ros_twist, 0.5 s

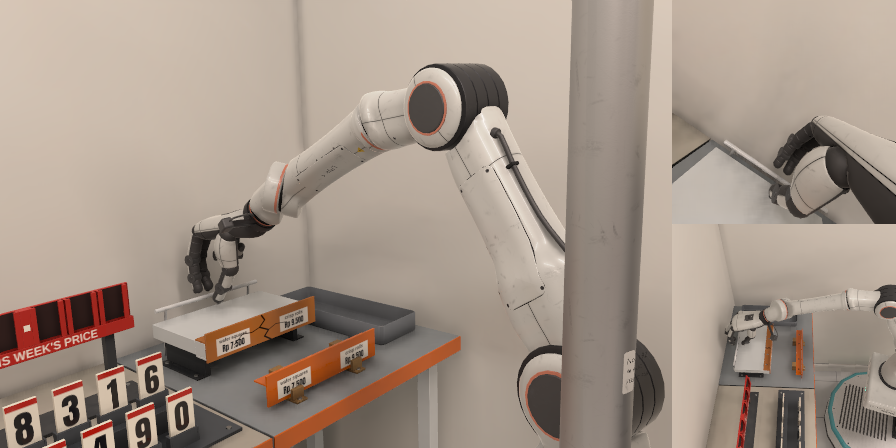R 829 131 115, 29 10 -95, 92 26 30, 26, tips 21 41 177, 34 88 179, 9 88 178, -14 57 94, -30 55 85. Camera -350 569 474, 83 -52 -19, -53 -84 -4

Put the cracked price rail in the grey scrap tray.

twist: {linear: {x: -0.158, y: -0.043, z: 0.038}, angular: {x: -0.07, y: 0.22, z: 0.00}}
gripper: {position: 0.022}
thumb: {thumb_x: 0.000, thumb_y: 0.008, thumb_z: 0.000}
index: {index_x: 0.000, index_y: 0.000, index_z: 0.000}
middle: {middle_x: 0.000, middle_y: 0.000, middle_z: 0.000}
ring: {ring_x: 0.000, ring_y: 0.000, ring_z: 0.000}
little: {little_x: 0.000, little_y: 0.000, little_z: 0.000}
